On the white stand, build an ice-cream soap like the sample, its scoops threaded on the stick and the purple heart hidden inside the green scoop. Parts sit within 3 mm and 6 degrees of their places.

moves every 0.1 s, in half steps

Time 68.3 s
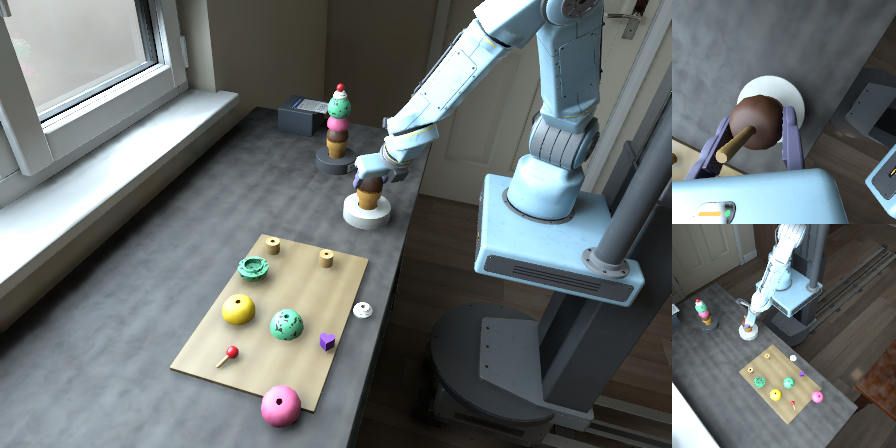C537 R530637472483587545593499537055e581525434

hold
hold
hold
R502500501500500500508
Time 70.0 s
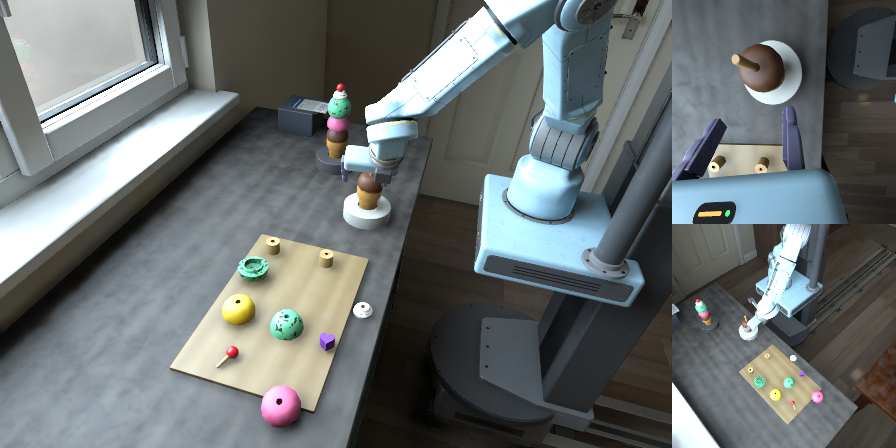C537 R527627453508589545598501481070e583527428

R479510428495574504500e461544467
R477508427494572503500e461544471
R475508426495572502500
R475508426496572502500
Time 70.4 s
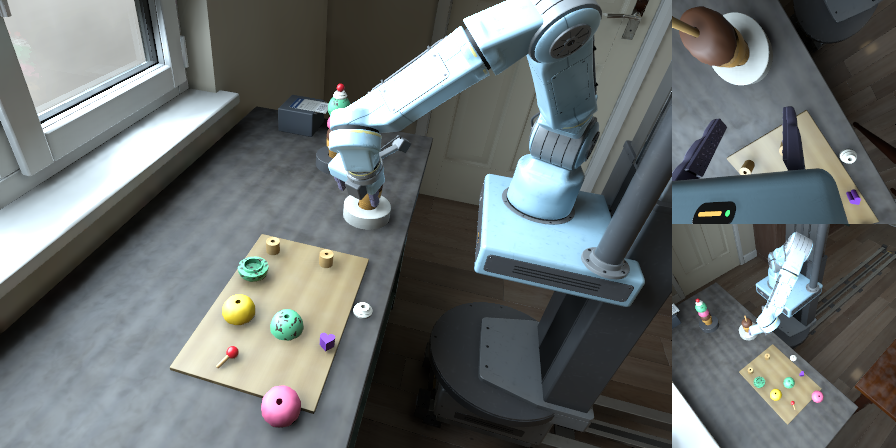C537 R522629437528591531573501432070e575536422

R474510428495572504500
R472508427495572504500
R473508425494572503500e477538480
R472508424494572503500
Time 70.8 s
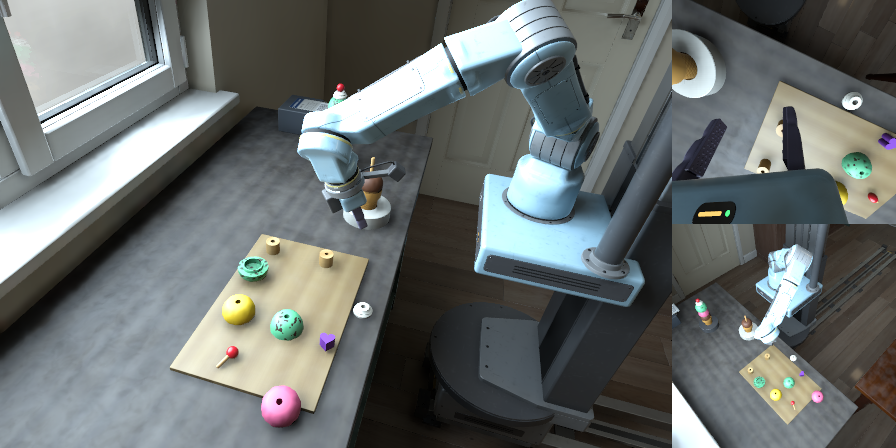C537 R516630420537592510526500403070e568545418

R471508426495572504500
R470508428495572504500
R469508425495574504500
R469506425495572504500e506532469
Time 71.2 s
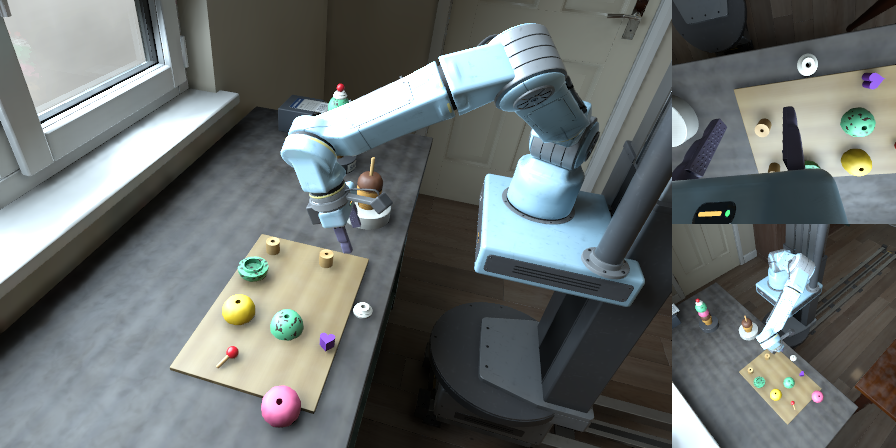C537 R509632404534593486471496404070e566552413

R468506427495572504500e512534463
R468508427495572504500e517534461
R467506428494572506500e521534459
R465506427494574506500e526538455
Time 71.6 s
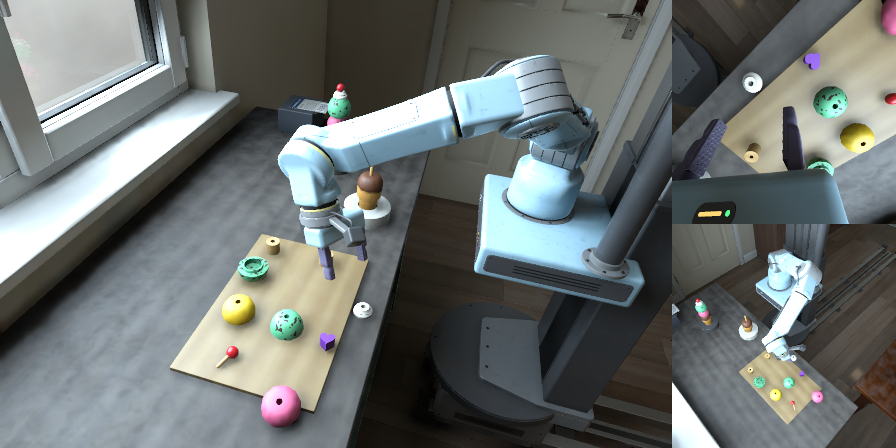C537 R502633387519593468425492434070e570560404

R464506429495574504500e528542454
R464508429495572504500e530546455
R465506432496572507500e536550454
R466506435496572507500e535556455
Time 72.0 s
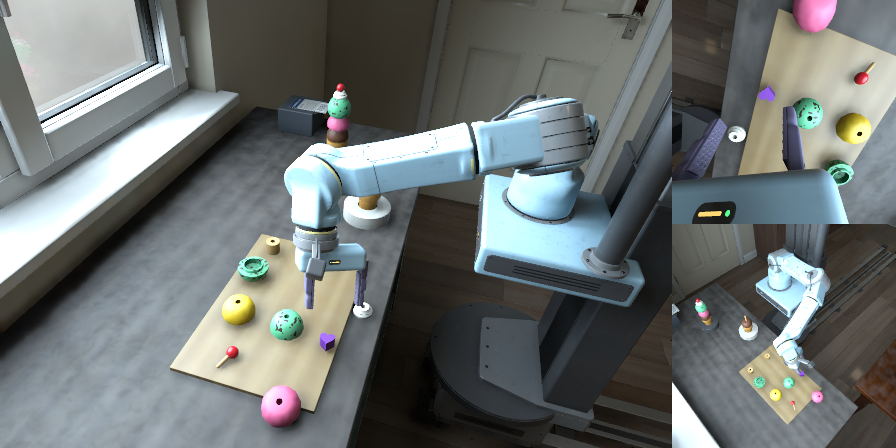C537 R494635372496592461402489485070e576570395

R466506435495570504500e529560461
R467506437495568504500e525568464
R468510443497564505500e517572470
R470516444499560506500e509570480
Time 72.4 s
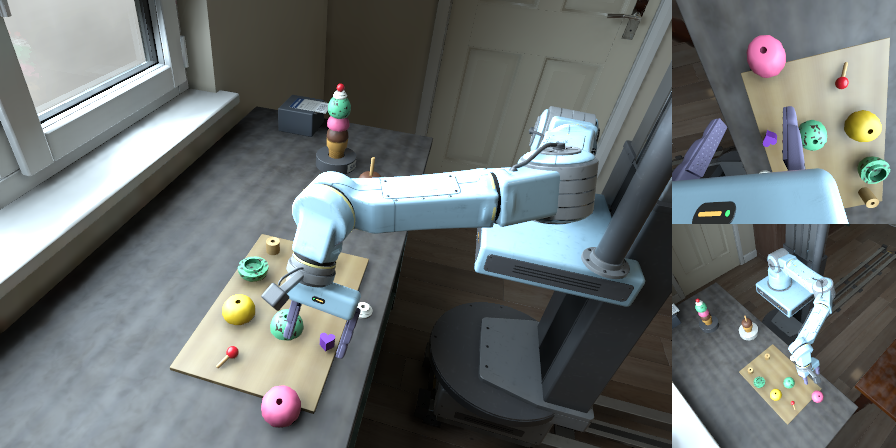C537 R487636358475591466407488536070e580585387

R470522451497550505500e499564490
R474528465497536505500e492550498
R480530479500522504500e487534502
R489516491e490518501
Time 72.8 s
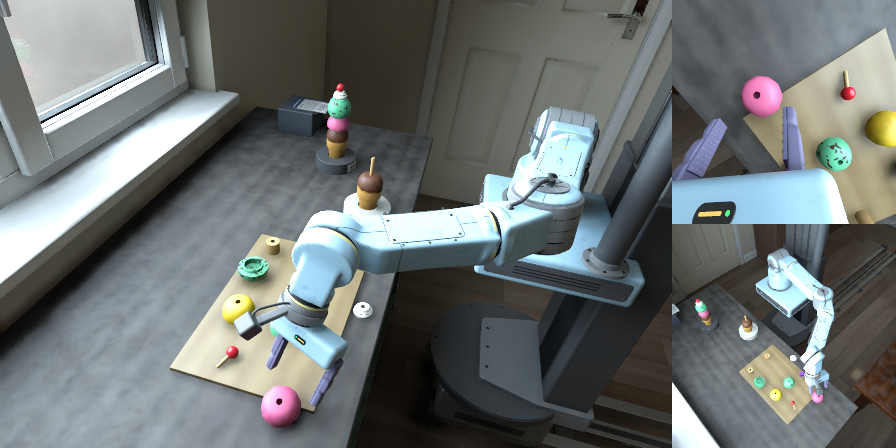C537 R481642349464590473422487561070e578596386

Re500506500
hold
hold
hold
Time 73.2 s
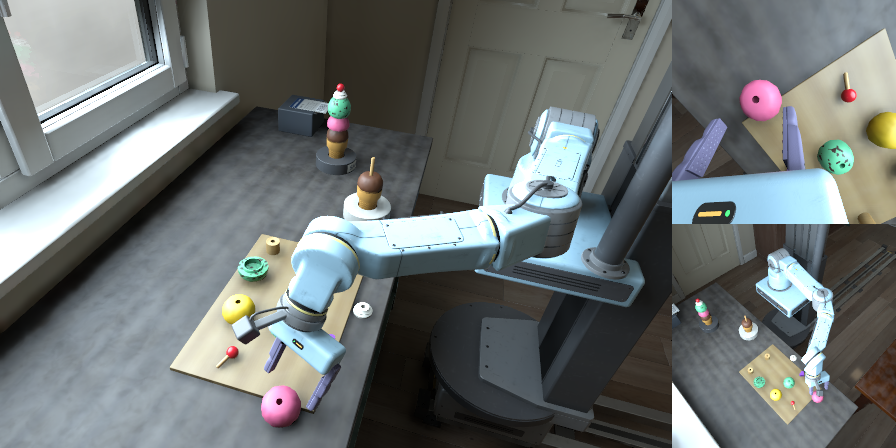C537 R481642349463589474422486561070e578597386

R492516498496500500500
R484534496494502499500
R482544495494502499500
R489540491496500500494
